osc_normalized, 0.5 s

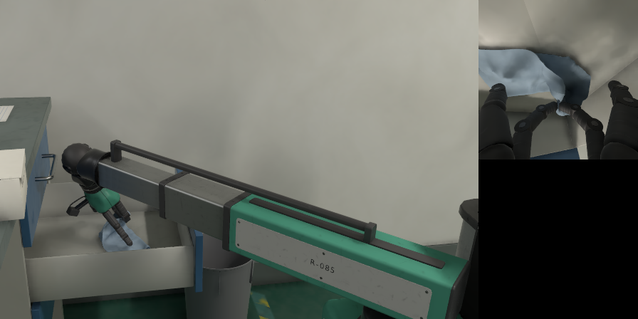R 538 -650 467, -31 -37 -88, 54 -83 16, 126, tips 19 -88 140, 18 84 142, -18 8 144, -18 -8 144. Camera 459 675 1180, -17 -91 -38, -99 16 4

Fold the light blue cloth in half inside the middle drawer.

[0.001, 0.001, 0.254, 0.000, 0.000, 0.000, -0.99, 0.000, 0.000, 0.000, 0.000, 0.000, 0.000, 0.000, 0.000, 0.000, 0.000, 0.000, 0.000]
